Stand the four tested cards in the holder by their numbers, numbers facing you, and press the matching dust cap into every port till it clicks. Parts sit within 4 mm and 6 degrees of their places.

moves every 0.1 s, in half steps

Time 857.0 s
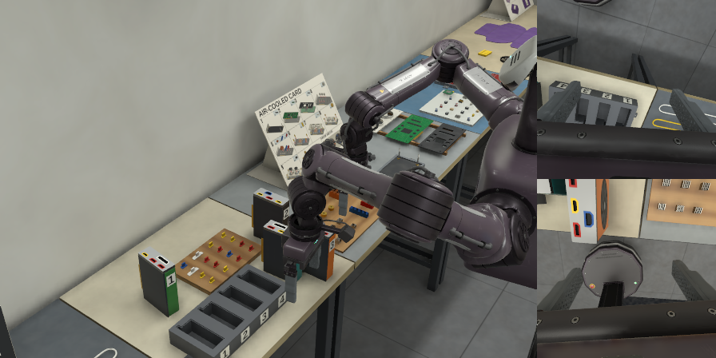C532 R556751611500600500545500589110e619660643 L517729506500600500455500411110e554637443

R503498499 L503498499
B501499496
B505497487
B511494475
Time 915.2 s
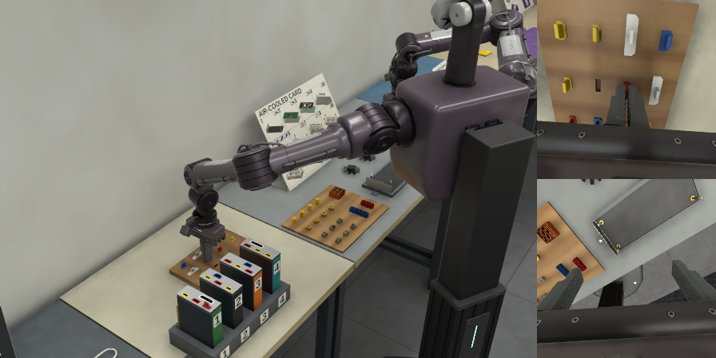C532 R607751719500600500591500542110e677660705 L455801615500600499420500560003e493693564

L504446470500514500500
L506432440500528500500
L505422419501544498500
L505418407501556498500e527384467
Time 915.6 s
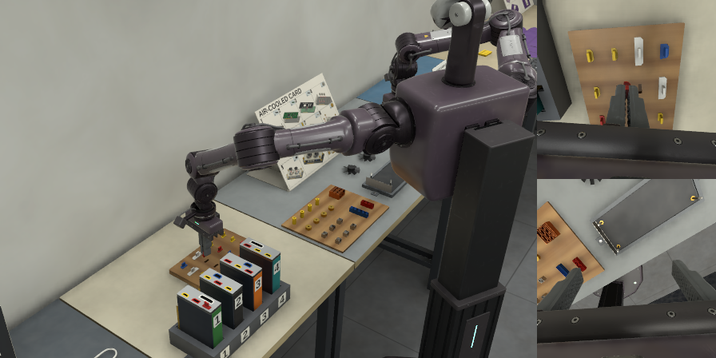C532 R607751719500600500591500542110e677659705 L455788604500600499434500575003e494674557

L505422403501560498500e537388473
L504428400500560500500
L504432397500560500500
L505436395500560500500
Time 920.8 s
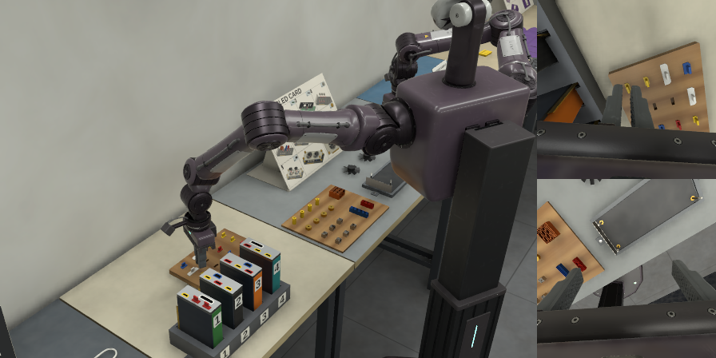C532 R608751719500600500591500542110e677660705 L454786588500600500449500586010e498661554

L501554549500442500500
L501548540500448500500
L501540529499460502500
L502532520499474502500
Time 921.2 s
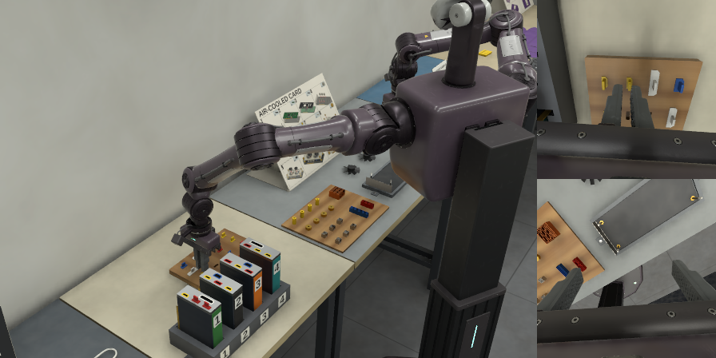C532 R607751719500600500591500542110e677660705 L453796596500600500422500563010e494676557

L501520510502488501500
L503510502
hold
L503500499
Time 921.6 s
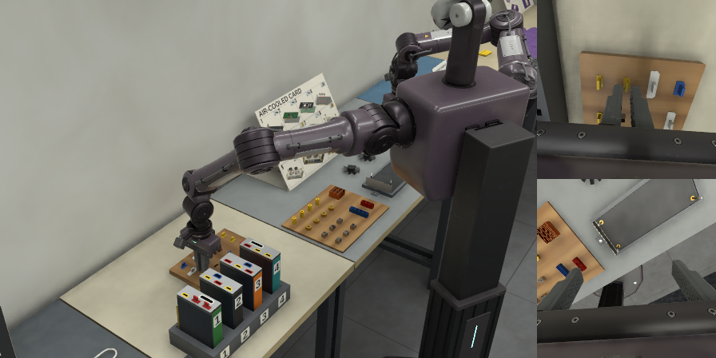C532 R608751719500600500591500542110e677660705 L453799597500600500420500560010e494679558

hold
hold
L503508499
L504520498
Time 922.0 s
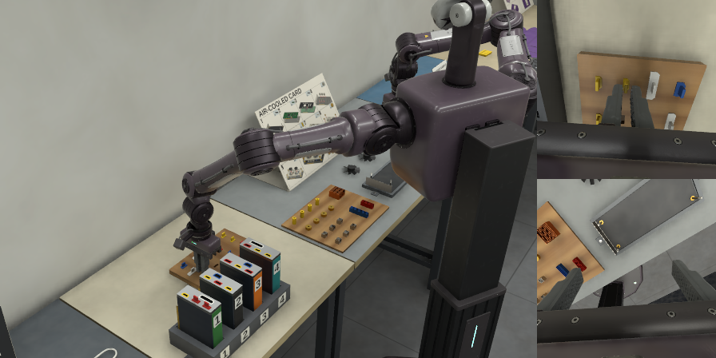C532 R608751719500600500591500542110e677660705 L453800597500600500420500560010e494680558

L504518498
L501508498499500502490
L503502499
hold
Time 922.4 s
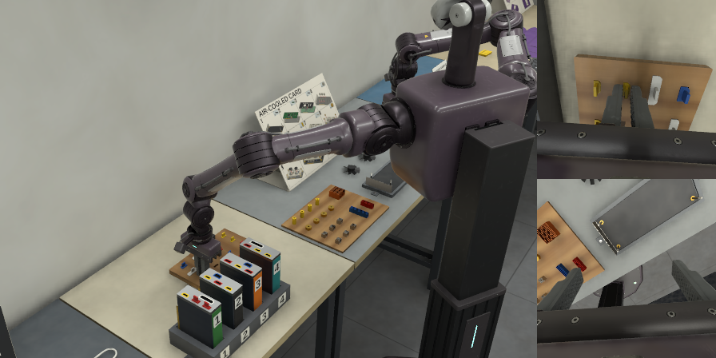C532 R607751719500600500591500542110e677660705 L453803597500600500420500560010e493682559

hold
hold
hold
L503496499
L503486499
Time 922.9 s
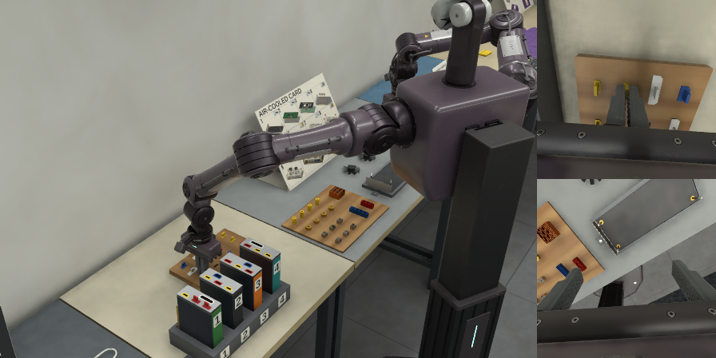C532 R607751719500600500591500542110e677660705 L453802597500600500420500560003e493682559

L502472497500502500500
L501454479500514500500
L499438462500530500500
L501430447500544500500
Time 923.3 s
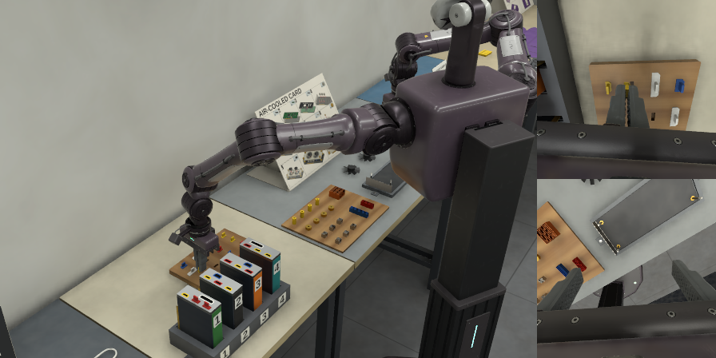C532 R607751719500600500591500542110e677660705 L453792592499600500431500572003e495673556

L500426437501554498500e524426479
L499428432501558498500e528426484
L498432429500560500500
L499436425500560500500
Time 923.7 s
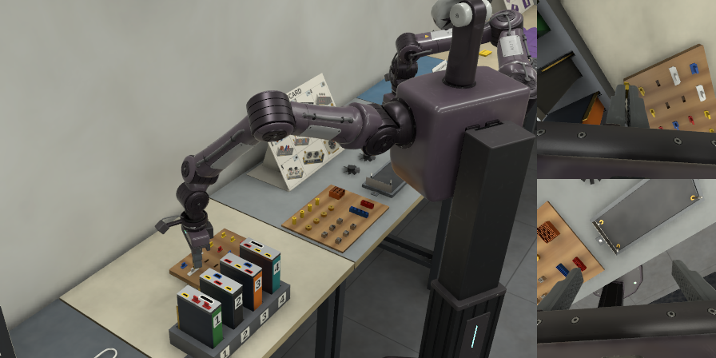C532 R608751719500600500591500542110e677660705 L452776577500600500469500595003e501655553

L497438424500560500500
L499444420500560500500
L499448416500560500500
L497454412500560500500
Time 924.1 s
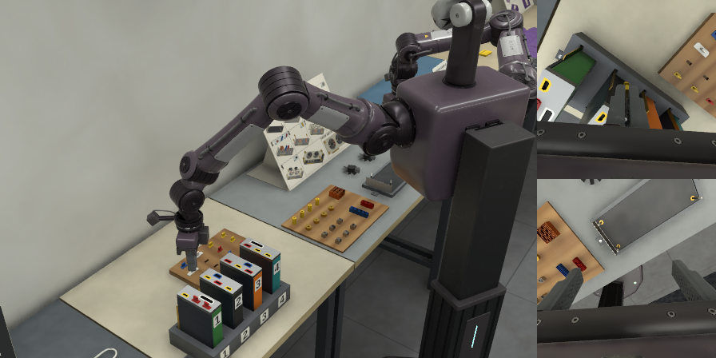C532 R608751719500600500591500542110e677660705 L451764559500600500515500599003e508642554

L498462410500558500500
L498474415500556500500
L498486422500554500500
L498498438500540500500
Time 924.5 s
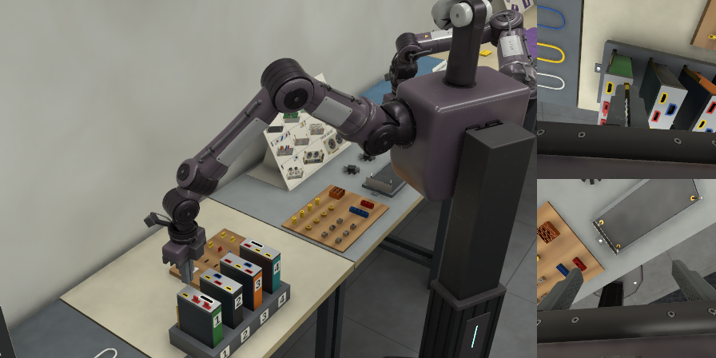C532 R608751719500600500591500542110e677660705 L450760541500600500553500585003e510638555

L501508456500526500500
L501512475
L502510489500504500500
L502504497
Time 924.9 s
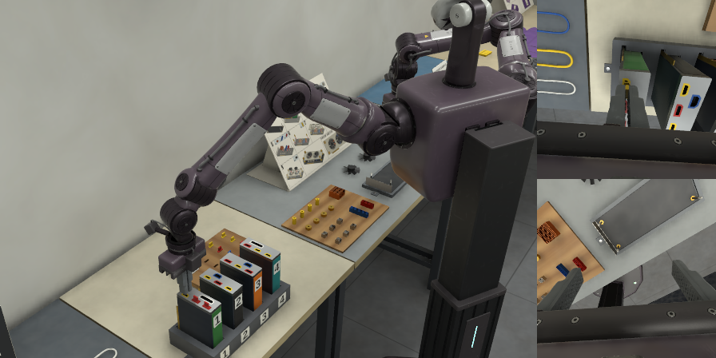C532 R607751719500600500591500542110e677660705 L450763536500600500560499580003e508641555

hold
hold
L504502498
L504506498
L503508499
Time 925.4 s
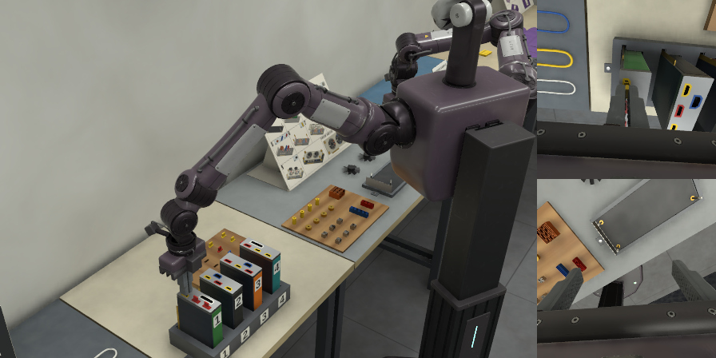C532 R608751719500600500591500542110e677660705 L450763536500600500560500580003e508642555

L503510499
L503516499
L503520499
L503518499
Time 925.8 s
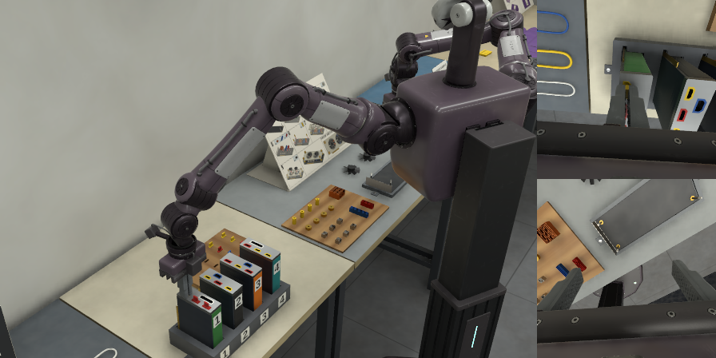C532 R608751720500600500591500542110e677660705 L450765536500600500560500580003e507643555

hold
hold
hold
L504508500
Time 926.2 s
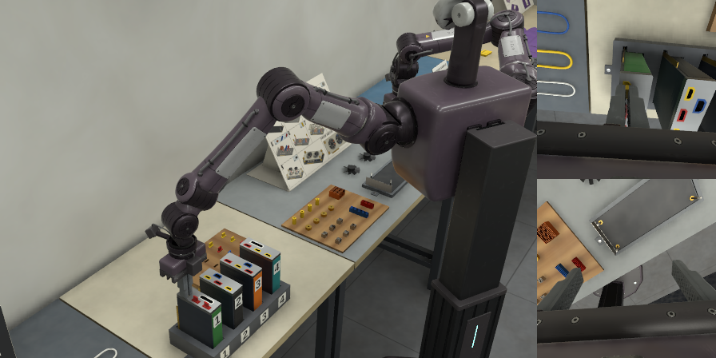C532 R608751720500600500591500542110e677660706 L450765536500600500560500580003e507643554

L504500500501500498510
L503498499501500498507
L503498499500500500500
L504498500
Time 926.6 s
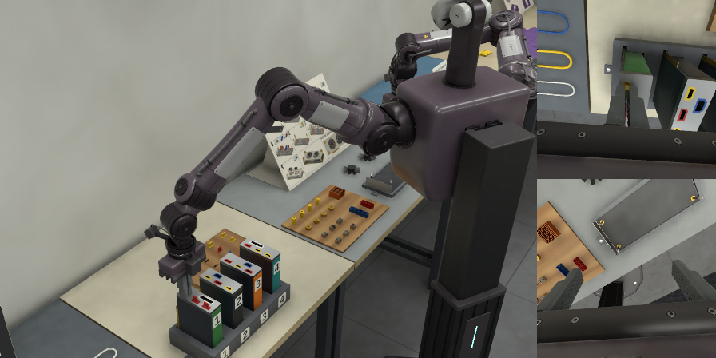C532 R607751719500600500591500542110e677660705 L450765536500600500560500580005e507643555

hold
hold
L503496499
L503486499
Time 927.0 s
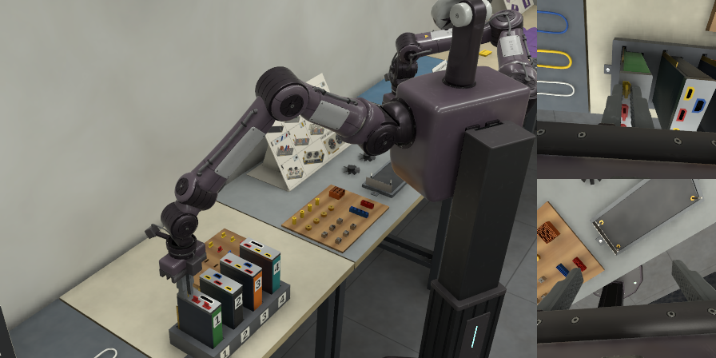C532 R608751719500600500591500542110e677660705 L450765536500600500560500580010e507643555

L502476504500498500500
L501472533500486500500
L499478567500472500500
L498494588499456502500
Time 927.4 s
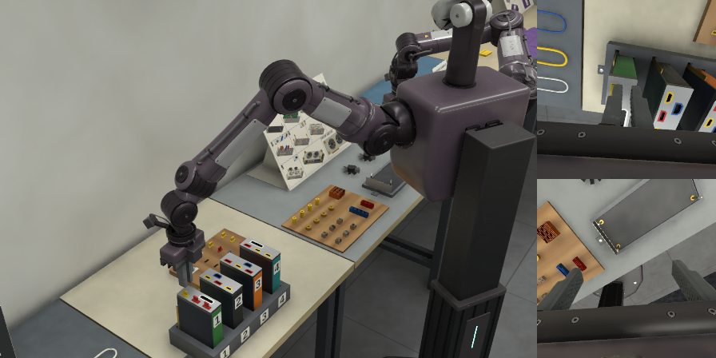C532 R608751719500600500591500542110e677660705 L449760544500600500551500586010e509639556

L499512595500444500500
L496526596500440500500
L496536591500440500500
L497544587500440500500
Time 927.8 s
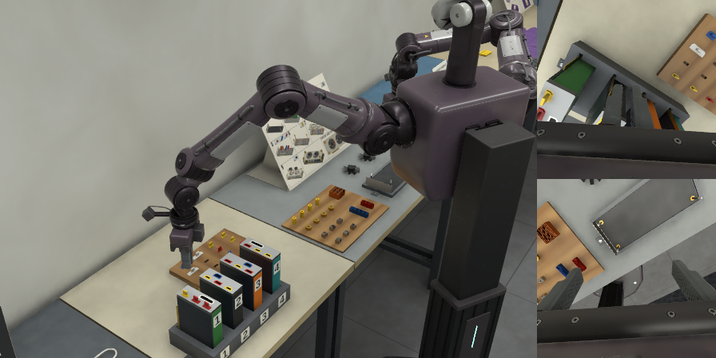C532 R608751719500600500591500542110e677660705 L448766565500600500509500600010e506644556

L498550585500440500500
L499554583500440500500
L498558581499440502500
L498562576499440502500
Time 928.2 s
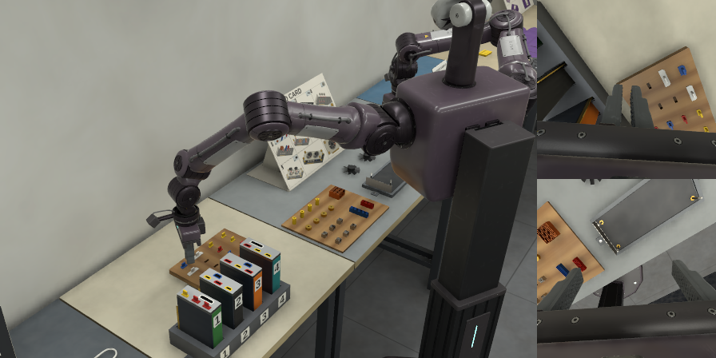C532 R608751719500600500591500542110e677660705 L447778584500600500464500593010e498658556

L499564572502442501500
L498562564502444501500
L500556554499448502500
L503548542499460502500
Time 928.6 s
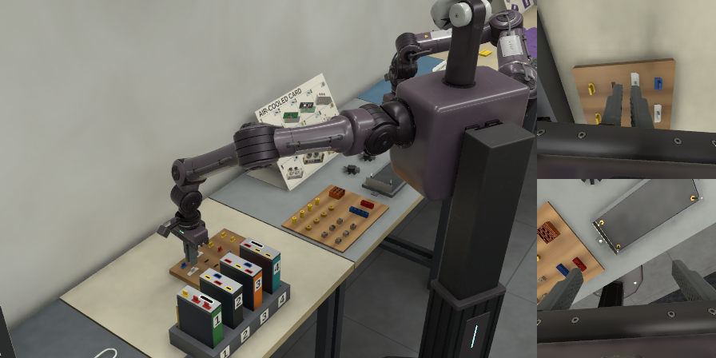C532 R607751719500600500591500542110e677660705 L446792598500600500428500570010e493679559

L502538527500474500500
L502524513500488500500
L504512505
L502504501
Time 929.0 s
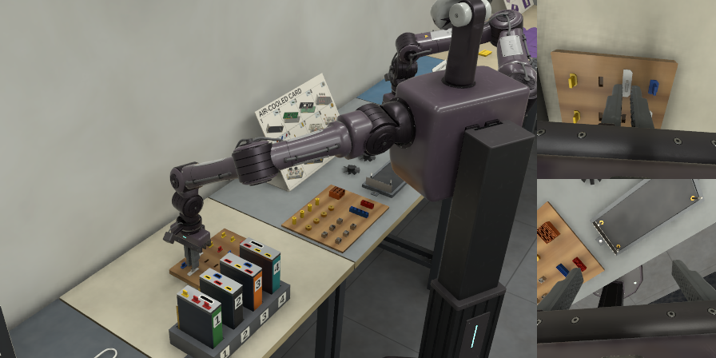C532 R607751719500600500591500542110e677660705 L446798602500600499420501560010e493688561

L503500499502500501500
hold
hold
L504510498
